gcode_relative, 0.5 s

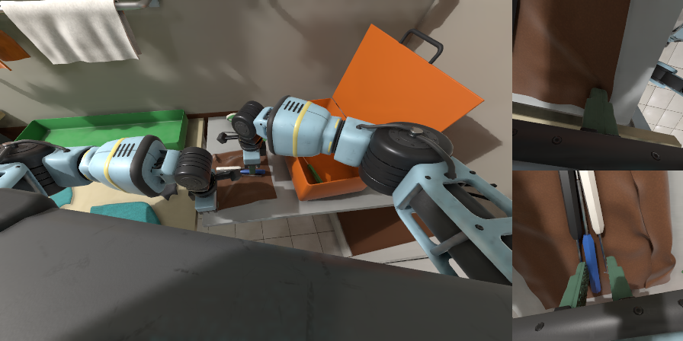R 508 80 809, 0 -1 -100, 97 24 0, 26. L 358 174 794, 1 0 -100, -96 -29 0, 0. Base. Head 9 57. Camera 178 11 1308, 53 9 -84, 16 -99 0

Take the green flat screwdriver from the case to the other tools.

T1 G91 G1 X-0.8 Y-4.0 Z27.2 A0.0 B0.0 C-1.0 S28.9
T2 G91 G1 X0.9 Y6.7 Z19.9 A0.0 B0.0 C0.0 S13.1
